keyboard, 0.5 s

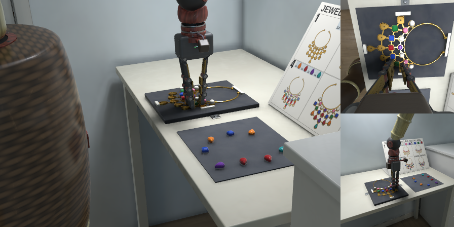R 45 430 1100, 0 100 0, 96 0 29, 22. Camera 1246, -2 39 92, 100 6 0

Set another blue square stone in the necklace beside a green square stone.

> d9 r26 s23 e11 x1
